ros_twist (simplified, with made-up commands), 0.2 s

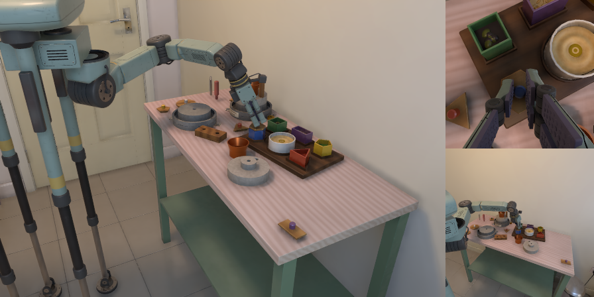R 764 -1 95, 44 1 -90, 2 -100 0, 14. Base. Camera 475 -1202 650, 12 87 -48, 99 -14 0

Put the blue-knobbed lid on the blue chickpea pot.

twist: {linear: {x: -0.001, y: 0.001, z: -0.015}, angular: {x: 0.00, y: 0.00, z: 0.00}}
gripper: {position: 0.009}
cmd_vel: {linear: {x: 0.000, y: 0.000}, angular: {z: 0.00}}
